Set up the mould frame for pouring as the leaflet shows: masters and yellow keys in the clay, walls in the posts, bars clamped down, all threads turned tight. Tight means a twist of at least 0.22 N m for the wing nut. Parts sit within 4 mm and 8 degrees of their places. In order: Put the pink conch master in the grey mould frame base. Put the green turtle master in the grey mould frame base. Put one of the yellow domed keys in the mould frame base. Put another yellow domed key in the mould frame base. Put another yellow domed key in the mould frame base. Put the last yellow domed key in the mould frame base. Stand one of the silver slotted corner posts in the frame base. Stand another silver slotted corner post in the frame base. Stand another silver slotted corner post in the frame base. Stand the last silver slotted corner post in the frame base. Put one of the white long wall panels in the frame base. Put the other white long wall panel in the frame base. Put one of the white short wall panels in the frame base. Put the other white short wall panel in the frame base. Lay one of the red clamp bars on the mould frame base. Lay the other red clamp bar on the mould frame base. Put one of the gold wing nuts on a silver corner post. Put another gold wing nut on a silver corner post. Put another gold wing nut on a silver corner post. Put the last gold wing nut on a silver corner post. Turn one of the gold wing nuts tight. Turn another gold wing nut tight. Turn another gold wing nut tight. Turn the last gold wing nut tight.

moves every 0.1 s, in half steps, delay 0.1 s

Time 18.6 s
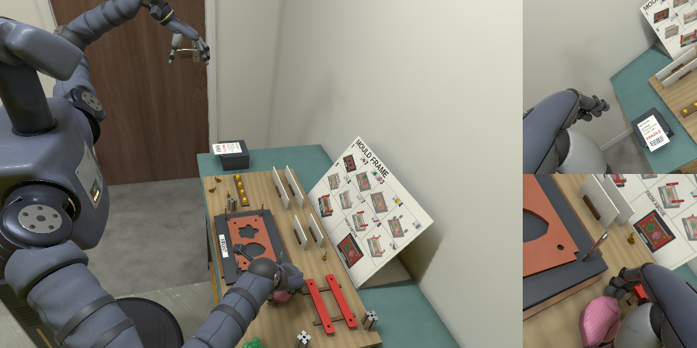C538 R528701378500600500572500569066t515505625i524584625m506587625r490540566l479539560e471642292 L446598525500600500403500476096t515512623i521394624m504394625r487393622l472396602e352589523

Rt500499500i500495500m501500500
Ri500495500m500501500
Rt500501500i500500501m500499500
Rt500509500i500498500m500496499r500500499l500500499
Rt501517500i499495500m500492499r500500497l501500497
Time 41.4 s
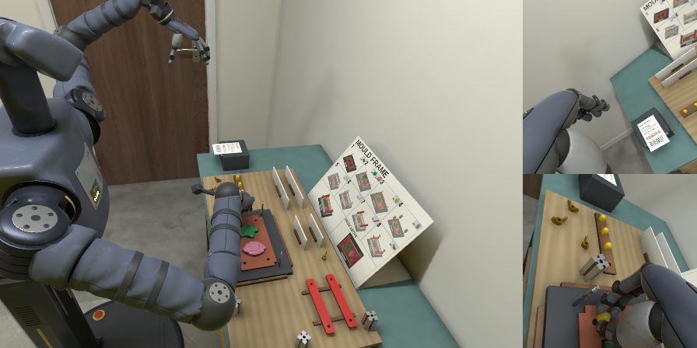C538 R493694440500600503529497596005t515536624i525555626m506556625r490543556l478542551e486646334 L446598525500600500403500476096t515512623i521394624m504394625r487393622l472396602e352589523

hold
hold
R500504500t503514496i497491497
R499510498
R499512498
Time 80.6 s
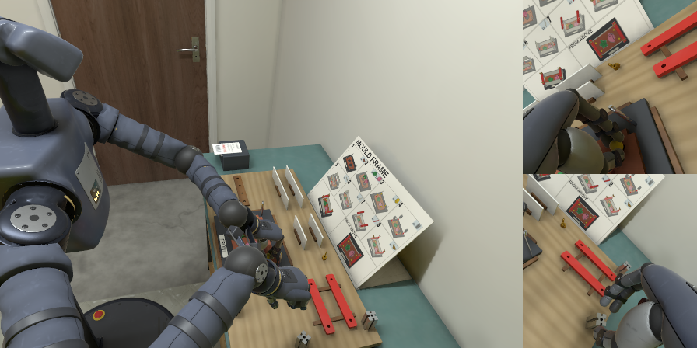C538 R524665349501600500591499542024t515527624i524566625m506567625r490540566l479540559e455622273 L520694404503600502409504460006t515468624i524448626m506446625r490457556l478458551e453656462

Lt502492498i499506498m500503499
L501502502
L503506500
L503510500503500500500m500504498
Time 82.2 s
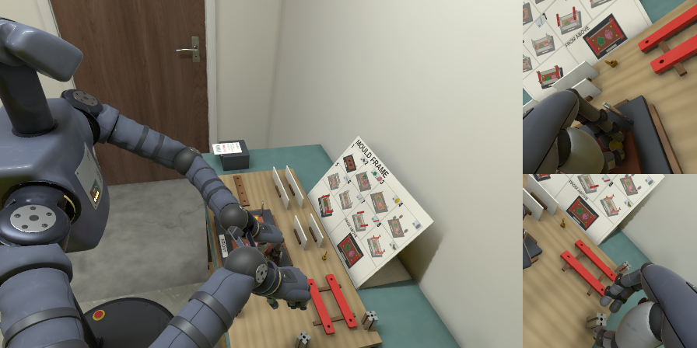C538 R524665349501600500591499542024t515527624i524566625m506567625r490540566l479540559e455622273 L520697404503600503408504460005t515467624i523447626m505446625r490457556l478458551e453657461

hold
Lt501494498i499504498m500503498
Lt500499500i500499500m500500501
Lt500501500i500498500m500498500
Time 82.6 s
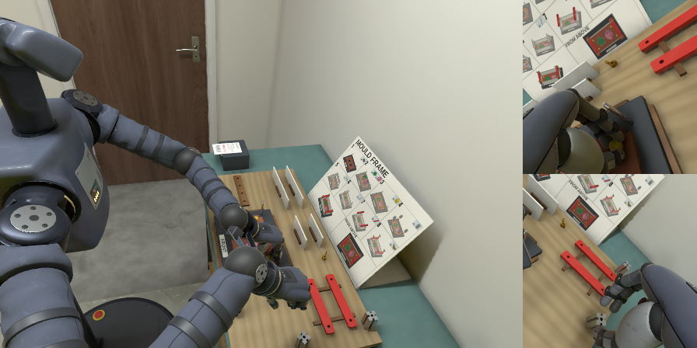C538 R524665349501600500591499542024t515527624i524566625m506567625r490540566l479540559e455622273 L520697404503600503408504460006t515468624i524447626m505446625r490457556l478458551e453657461

Lt500503500i500497500m500497500
Lt500504500i500497500m500496499
Lt500508500i501489500m500489500r500501502l500501501
Lt500517500i499483500m500483500r500500504l501503503
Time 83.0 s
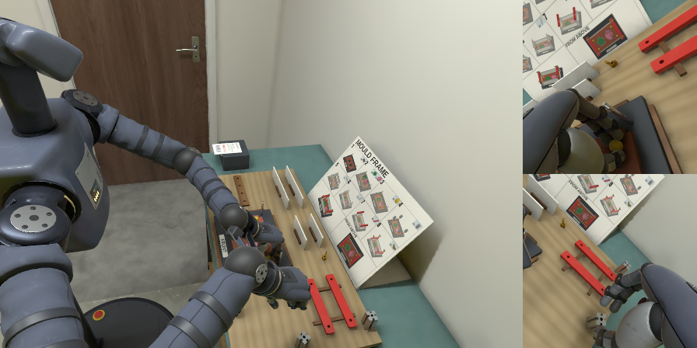C538 R524665349501600500591499542024t515527624i524566625m506567625r490540566l479540559e455622273 L520697404503600503408504460013t515471624i524443626m505442625r490457556l478459551e453657461

Lt500518500i499485500r500502506l501502505
Lt500515500i499491500r500501503
Lt500509500m501498500r500500502l500500502
L500496500i501499500r500500502l500499503
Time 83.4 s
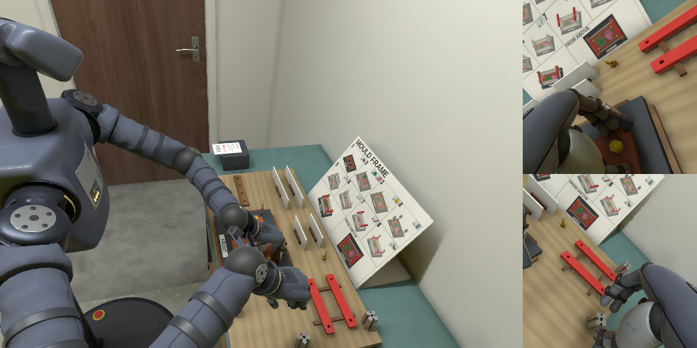C538 R524665349501600500591499542024t515527624i524566625m506567625r490540566l479540559e455622273 L520697404503600503408504460047t515489624i523427626m506427625r490459562l479461556e453657461

L500482500t500501500l500500504
L500468500t500494500r500500502l500500503
L498462501500502500500t500490501r500500502
L496456508500504500500t500490501
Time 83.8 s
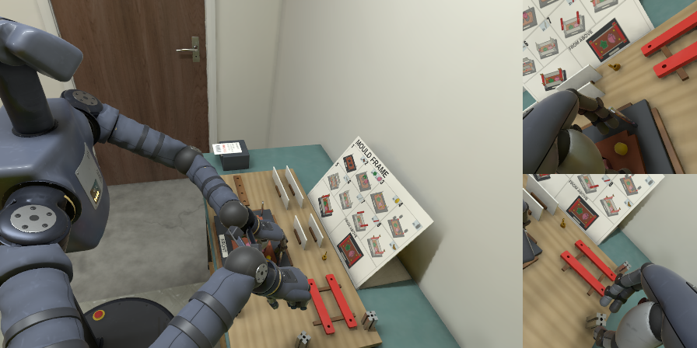C538 R524665349501600500591499542024t515527624i524566625m506567625r490540566l479540559e455622273 L520692404503600503408504460047t515488624i524426626m506427625r490459564l478461559e454655462

L494450515500508500500t500493500r500501501
L485450529500516500500r500501501
L474454545498528501500e491480574
L465466567500540503500
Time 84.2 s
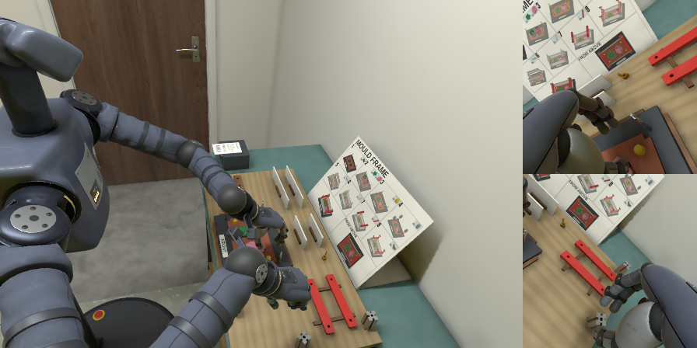C538 R524665349501600500591499542024t515527624i524566625m506567625r490540566l479540559e455622273 L518681408504600503405504469038t515480624i524426626m506427625r490459566l478461559e454651472

L456480584500550503500
L448492594498556501500
L446496598498560501500
R498502501 L446498598498560501500e407472626
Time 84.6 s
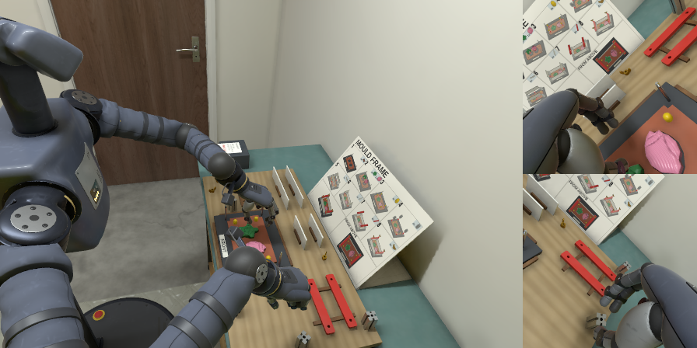C538 R524665349501600500591499542024t515527624i524566625m506567625r490540566l479540559e455622273 L508676426504600501400504506038t515479624i524426626m506427625r490460566l478461559e440650499

L445498597498560504500
L445500597498560504500
L447504595498560504500
L454518588498554501500
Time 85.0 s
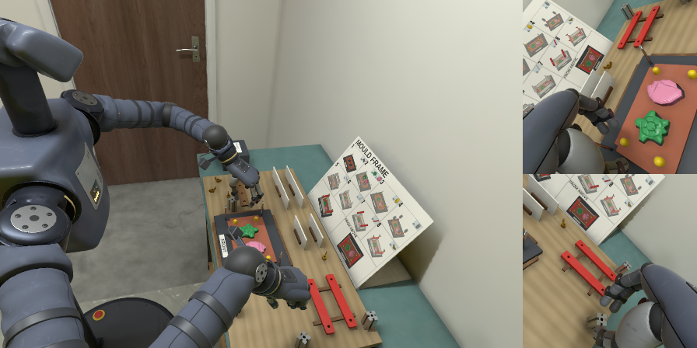C538 R524665349501600500591499542024t515527624i524566625m506567625r490540566l479540559e455622273 L496676447502600500413502549038t515479624i524426626m506427625r490460566l478461559e419642520

L463540571498544501500
L475552547498528501500
L490550523498514501500
L498536507
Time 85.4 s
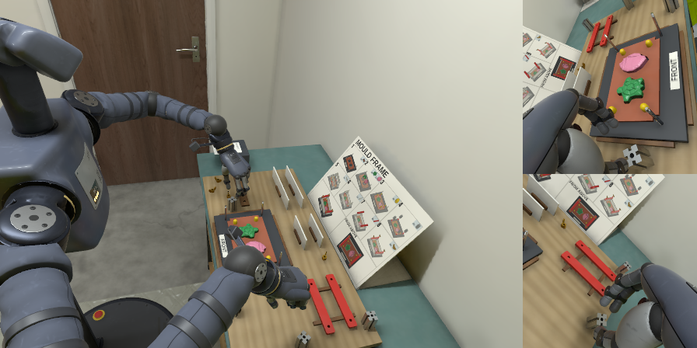C538 R524665349501600500591499542024t515527624i524566625m506567625r490540566l479540559e455622273 L489683460502600499430502571038t515479624i524426626m506427625r490460566l478461559e408641525

L500518500
hold
hold
L497520500500504500500i500502500
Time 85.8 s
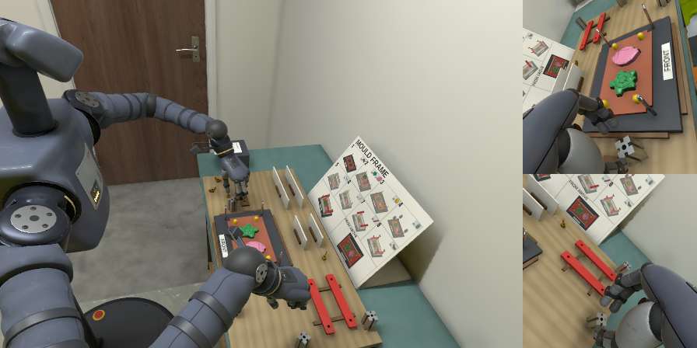C538 R524665349501600500591499542024t515527624i524566625m506567625r490540566l479540559e455622273 L489687461501600498431502572038t515479624i524426626m506427625r490460566l478461559e408642525

L499538498500508500500t500496499i499504499m500503499
L499544498t500498500i500502500m500502500
L500538500t500495499i500503499m500503499
L500524500t500502500i500499500m500499500
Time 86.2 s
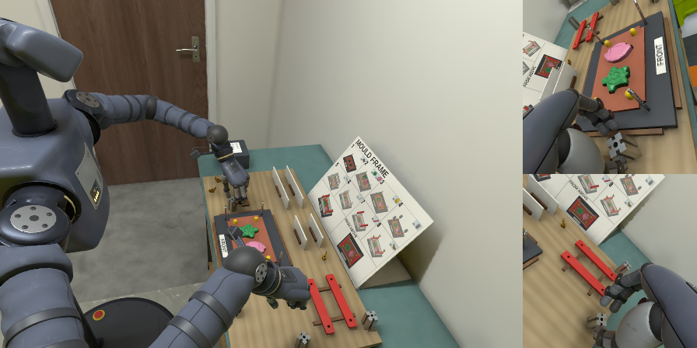C538 R524665349501600500591499542024t515527624i524566625m506567625r490540566l479540559e455622273 L489694460501600498433502574033t515477624i524429625m506429625r490460566l478461559e407645523

L500508500t500501500m500500501
Lt500502501m500499501
hold
Lt500497500i500504500m500505499
Lt500495500m500506500
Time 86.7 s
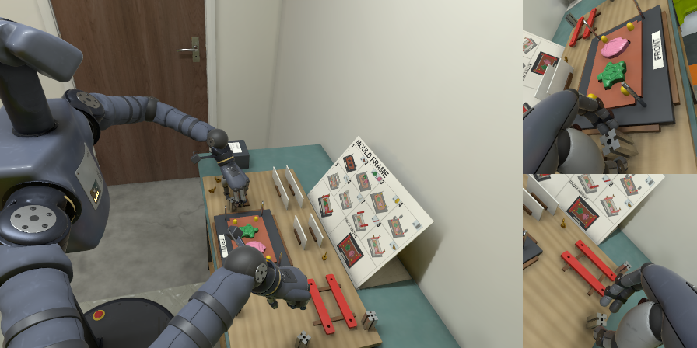C538 R524665349501600500591499542024t515527624i524566625m506567625r490540566l479540559e455622273 L489695460501600498433502574034t515478624i523429625m506428626r490460566l478461559e407645523

Lt500495500i500504500
Lt500496500i500504500m500505500
Lt500496500i500504500m500506500
Lt500496500i500505500m500506500
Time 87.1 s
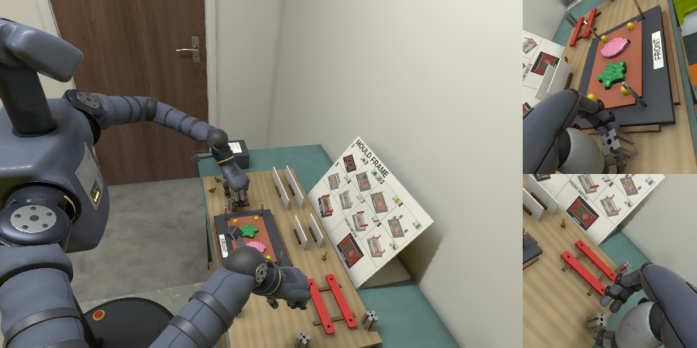C538 R524665349501600500591499542024t515527624i524566625m506567625r490540566l479540559e455622273 L489695460501600498433502574023t515473624i523434625m507435626r490460566l478461559e407645523

Lt500501500i500505500m500500499
Lt500498500i500501500m500502499
Lt501489497i500502499m499506498r500500499
Lt502480495i499505498m499510497r500500497l501500497
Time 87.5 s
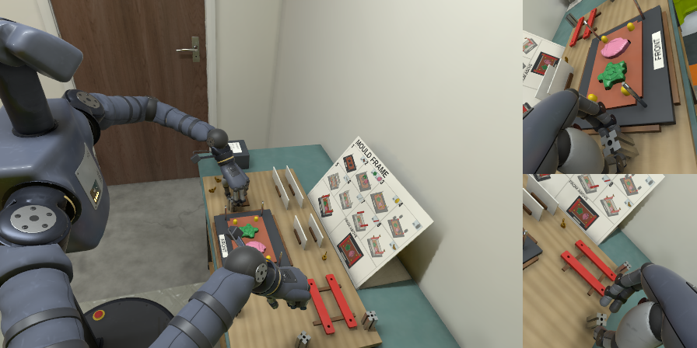C538 R524665349501600500591499542024t515527624i524566625m506567625r490540566l479540559e455622273 L489695460501600498433502574022t515473625i524437626m507437625r490460566l478461559e407645523

L500500500t502476492i499509497m499512495
L500488500t502478493r500500497
L500474500i498510497m500513495r500500497l501500498
L500468500l501500498
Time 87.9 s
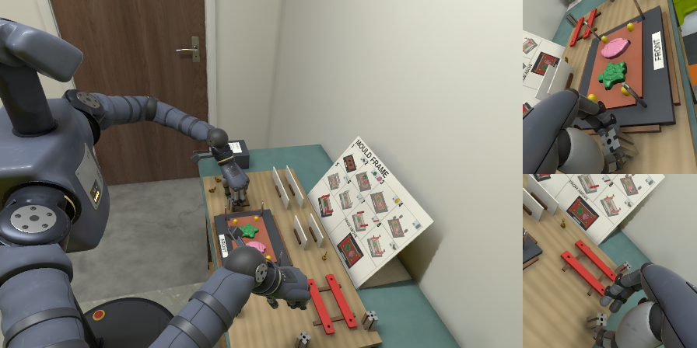C538 R524665349501600500591499542024t515527624i524566625m506567625r490540566l479540559e455622273 L489693460501600498433502574018t516471624i524437625m506437626r490460562l479461556e407644524

L499466498t501478493r500500497l500500498
L499460498500502500500i499510497m499512495l500500498
L498456497500504500500r499500497l500500498e509474506
L497452490500510500500
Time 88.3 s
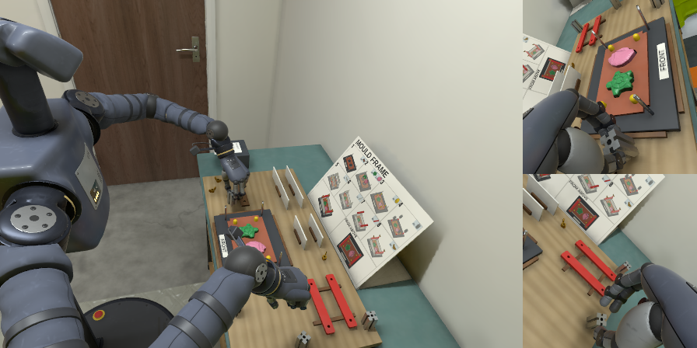C538 R524665349501600500591499542024t515527624i524566625m506567625r490540566l479540559e455622273 L489685460501600498434502575018t516471625i523438625m507438626r491460559l479461554e408641525

L496448481500516500500r500499498l500499498
L491452464500530500500
L488460451500544500500
L487478447498548501500r499499499l500499499
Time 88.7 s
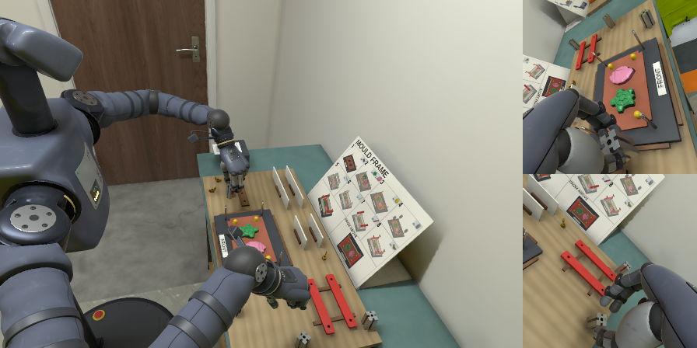C538 R524665349501600500591499542024t515527624i524566625m506567625r490540566l479540559e455622273 L487674455501600498448502585018t515471625i524438625m507438626r490459557l479460552e415638523

L487492450500544503500
L489506463501532502500
L493514478500520500500r500498499l500499500
L496512491
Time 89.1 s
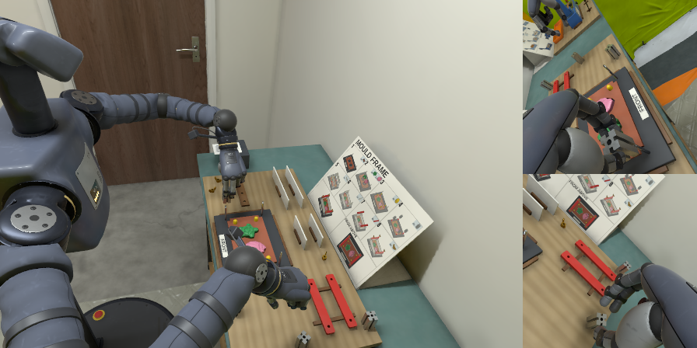C538 R524665349501600500591499542024t515527624i524566625m506567625r490540566l479540559e455622273 L485673445500600499474501597018t515471625i524438625m507438626r490458556l478459551e422640519

hold
hold
hold
L502504499499500498500
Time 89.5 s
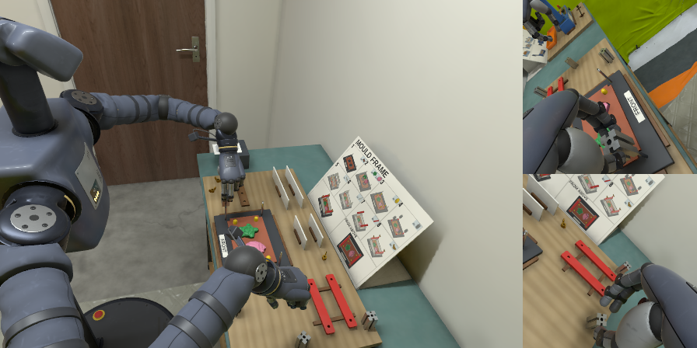C538 R524665349501600500591499542024t515527624i524566625m506567625r490540566l479540559e455622273 L484674444500600498476502597018t515471625i524438625m507438626r490457556l478458551e422640519

L502508499499500496500
L500512497499500496500
L499512498
L500510500
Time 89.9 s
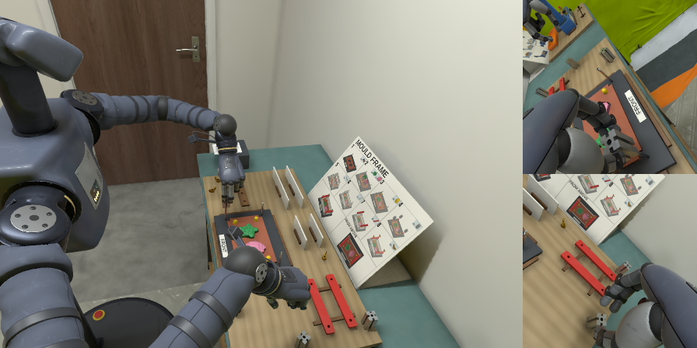C538 R524665349501600500591499542024t515527624i524566625m506567625r490540566l479540559e455622273 L485675444502600498476503597018t515471625i524438625m507438626r490457556l478458551e421641519

L500510500
L500510500
hold
hold
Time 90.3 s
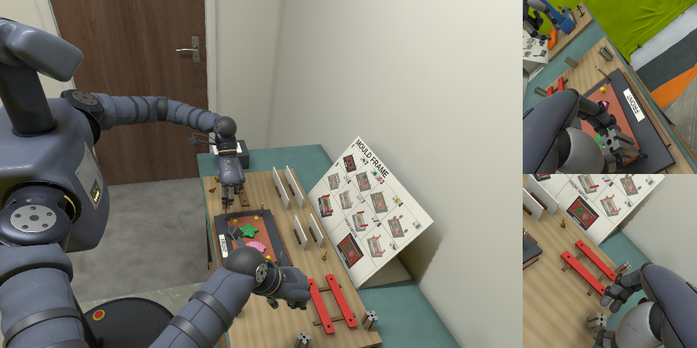C538 R524665349501600500591499542024t515527624i524566625m506567625r490540566l479540559e455622273 L485677444502600497476503597018t515471625i524438625m507438626r490457556l478458551e421642519

hold
L500518500
L500534500
L498546501
L498548501
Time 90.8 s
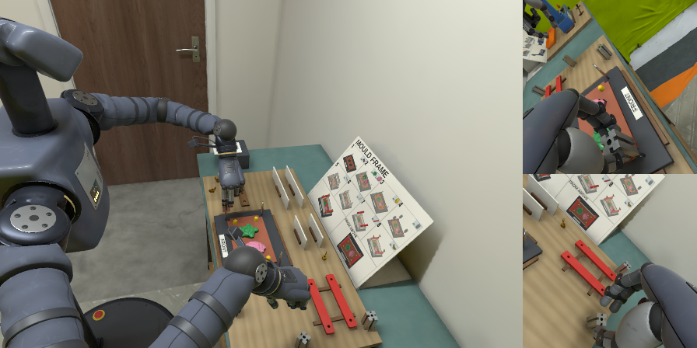C538 R524665349501600500591499542024t515527624i524566625m506567625r490540566l479540559e455622273 L485681444502600497476503597018t515471625i524438625m507438626r490457556l478458551e420644518

L499546498
L499542498
L500530500
L498520501
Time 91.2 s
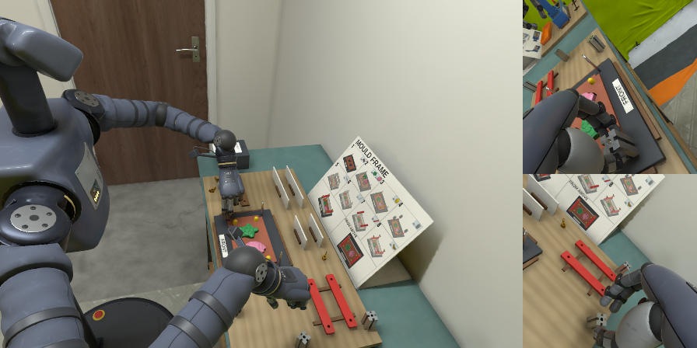C538 R524665349501600500591499542024t515527624i524566625m506567625r490540566l479540559e455622273 L485691444502600497476503597018t515471625i524438625m507438626r490457556l478458551e418648517

hold
L500504500
hold
hold
Rt500495500i500505500m500505500 Lt501483495i499507498m499509496
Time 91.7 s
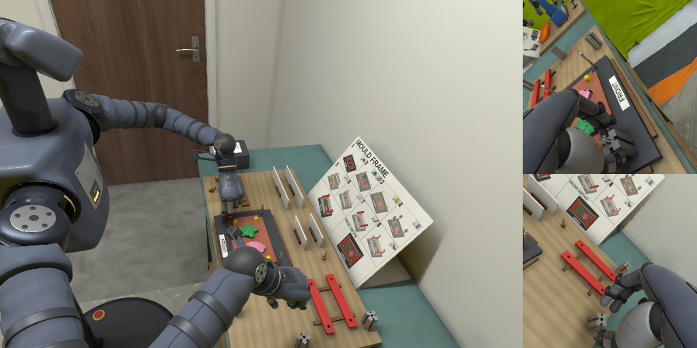C538 R524665349501600500591499542024t515527624i524566625m506567625r490540566l479540559e455622273 L485692444502600497476503597018t515471625i524438625m507438626r490457556l478458551e418648517

Rt500493500i500507500m500507500 Lt500494499i500502500m500503499
Lt500501500i500499500m500499500
Lt500502500i500498500m500498500
Lt500503500i500497500m500497500
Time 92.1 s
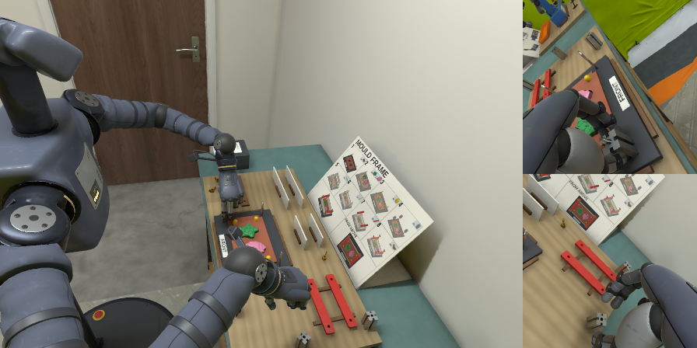C538 R524665349501600500591499542037t515521624i524573625m507573625r490540566l479540559e455622273 L485692444502600497476503597022t515473625i524436625m507436626r490457556l478458551e418648517

Lt500504500i500496500m500496500
Lt500505500i500494500m500493500r500502504l500502504
L500502500t500503500l500501503
Lm500497499r500502507l501502505
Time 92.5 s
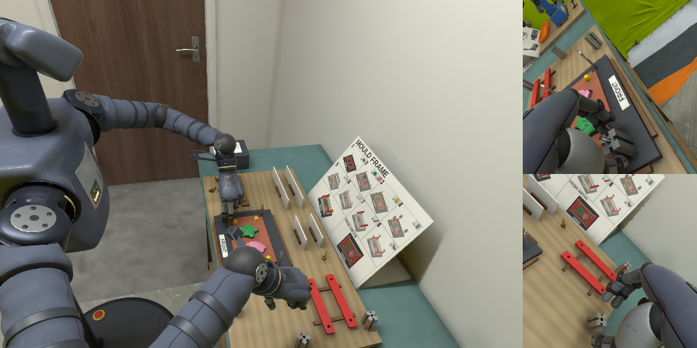C538 R524665349501600500591499542038t515521624i524573625m507573625r490540566l479540559e455622273 L485692444502600498476503597033t515478625i524430625m507429626r490459559l478460554e418648517

Lr500500504l501500503
R504504499500498500500 L500500500r500500504l500500503
R520510493500488500500 L500486500r500500502l500500502
R536520485502478499500 L500472500r500500502
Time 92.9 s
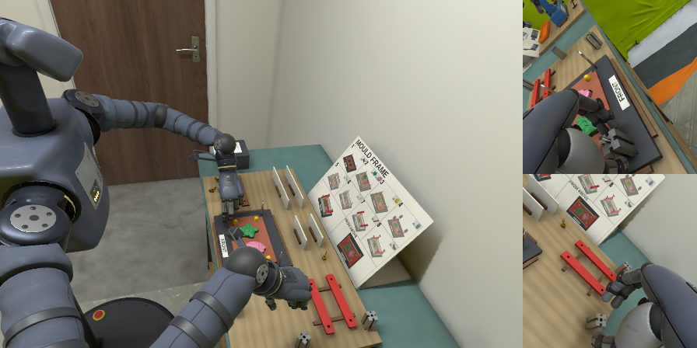C538 R526665349501600500589500546038t515521624i524573625m507573625r490540566l479540559e456623273 L485691444502600497476503597034t515478625i524429625m507429625r490459564l478460557e418648517

R553538477502466499500 L500464500r500500502l500500501
R562554476500460497500 L500460500l501500501e506476508
R554570479500466497500 L501458504500498500500r500501501
R539578485500476497500 L502454509500494500500t500499500
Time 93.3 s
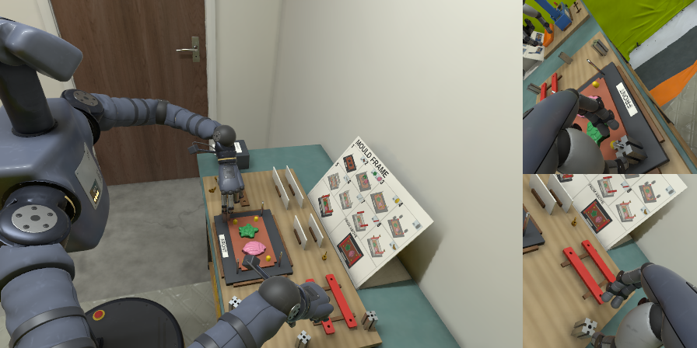C538 R538676344501600501574498567038t515521624i524573625m507574625r490540566l479540559e459626276 L485682444503600498475503597034t515478625i524429625m507429625r490459566l479460559e419644519

R520568493502488499500 L500448520500484500500l500501501
R506546498 L501446534500474500500
R499524498 L503456553500460500500
R499508498499500498500 L505470569501448502500
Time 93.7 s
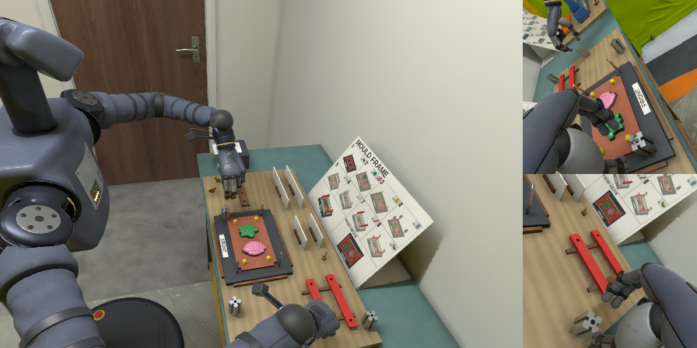C538 R541686343502600502571498571038t515521624i524573625m507574625r490540566l479540559e460630277 L485671452503600498457503590033t515477625i524429625m507429625r490460566l479461559e415638523

L505484579501440502500
R498502501 L506490581501438502500
L506492581500436503500
L507492582500436503500
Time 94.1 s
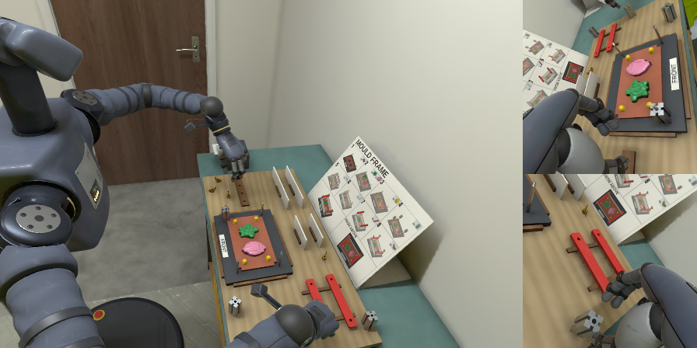C538 R540686343502600501571498571038t515521624i524573625m507574625r490540566l479540559e460630277 L487667469502600499421502562033t515477625i524429625m507429625r490460566l478461559e402633529

L506494584501436502500
L506494581501438502500
L505492576501442502500
L505494569501448502500
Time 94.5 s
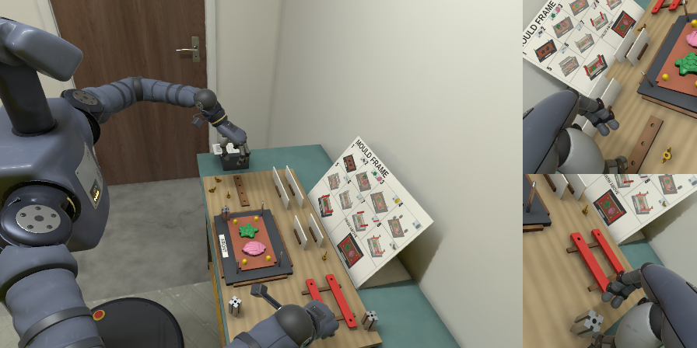C538 R540686343502600501571498571038t515521624i524573625m507574625r490540566l479540559e460630277 L488665487500600500402500520033t515477625i524429625m507429625r490460566l478461559e395629531

L504496552500460500500
L503498533500472500500
L500500517501486502500
hold
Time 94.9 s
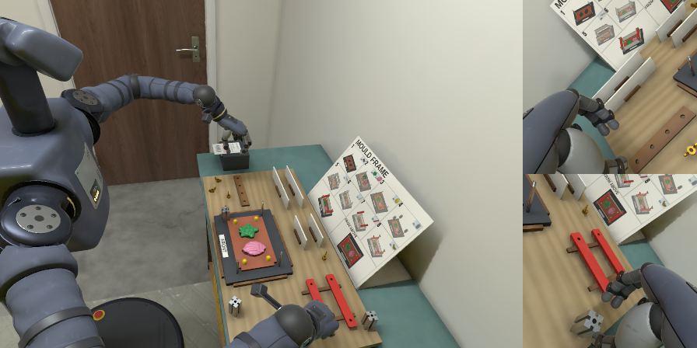C538 R540686343502600501571498571038t515521624i524573625m507574625r490540566l479540559e460630277 L488664495500600500400500498033t515477625i524429625m507429625r490460566l478461559e393628531

L500502500500500500500
hold
R500504500t500502500i500498500m500498500
R498520501t500505500
R497538502500502500500t500501500
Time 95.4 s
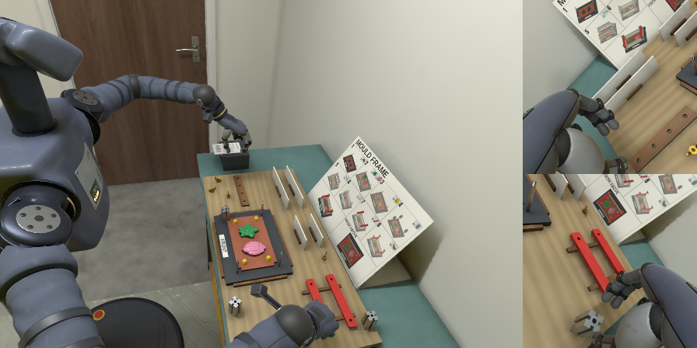C538 R540688343502600501571498571035t515522624i524572625m506572625r490540566l479540559e460630278 L488664495500600500400500498033t515477625i524429625m507429625r490460566l478461559e393628531

R497544502t500505499i500499500m500498500
R498538501t500499500m500500501
R500524500
hold
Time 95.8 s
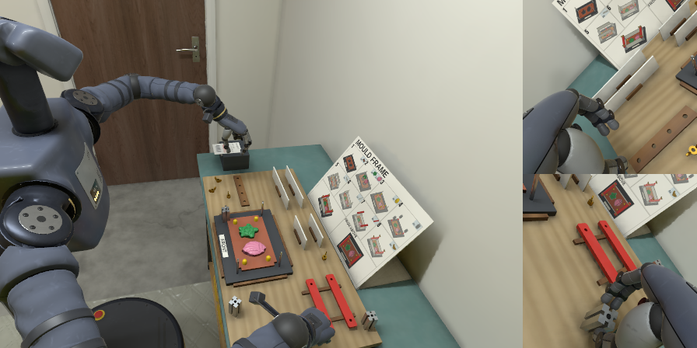C538 R540695343502600501571498570033t515524624i524571625m507572626r490540566l479540559e460633278 L489664495500600500400500498033t515477625i524429625m507429625r490460566l478461559e393628531

hold
Rt500499500m500500499
Rt500504500i500497500m500495499
Ri500496500m500494499
Rt500504500i500496500m500495500
Rt500504500i500496500m500496500
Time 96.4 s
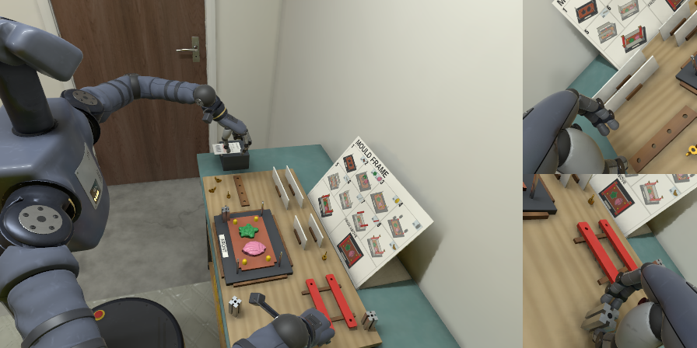C538 R540695343502600501571498570026t515526624i524568625m507567625r490540566l479540559e460633278 L489664495500600500400500498033t515477625i524429625m507429625r490460566l478461559e393628531

Rt500504500i500496500m500496500
Ri500496500m500495500
Rt500499500i500496500m500501500
Rt500505499i499499500m500498499
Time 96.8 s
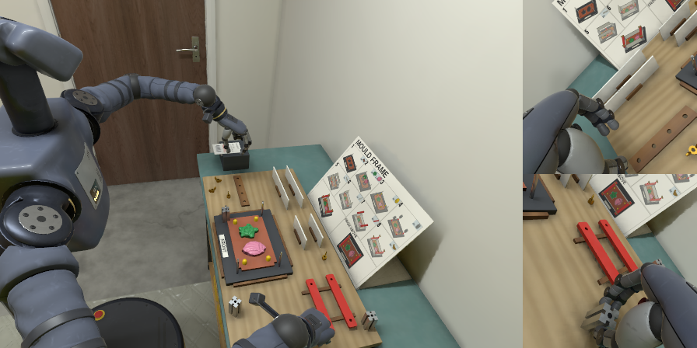C538 R540695343502600501571498570021t515528625i524564625m507564626r490540566l479540559e460633278 L489664495500600500400500498033t515477625i524429625m507429625r490460566l478461559e393628531

R500502500t501514496i499496498m499495497r500500498l500500498
Rt502522493i498493497m499491496r500500497
R500500500t502521493i499491497m499490496l501500497
R498486501i499490497r500500497
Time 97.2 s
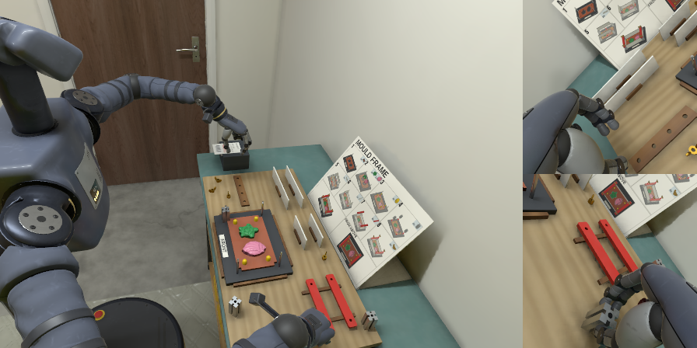C538 R540695343502600501571498570019t516530624i523564625m506564625r490540564l479540558e460633278 L489664495500600500400500498033t515477625i524429625m507429625r490460566l478461559e393628531

R498468504r500500497l501501498
R495456506500496500500r500500497l500500498
R488452511500492500500r500500497l500500498
R478452524500484500500
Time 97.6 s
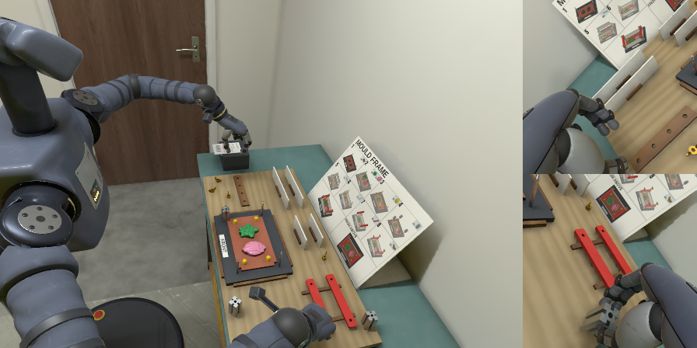C538 R539688344502600501570498571019t516530624i524564625m506564625r490540560l479540555e460630277 L489664495500600500400500498033t515477625i524429625m507429625r490460566l478461559e393628531

R466452538500476500500r500501497l500501498
R453462553500468500500e506486501
R441474567500460500500e513492508 Le503490500
R435482577500454500500t501519493r499501499l500501498e519500516 L500502500
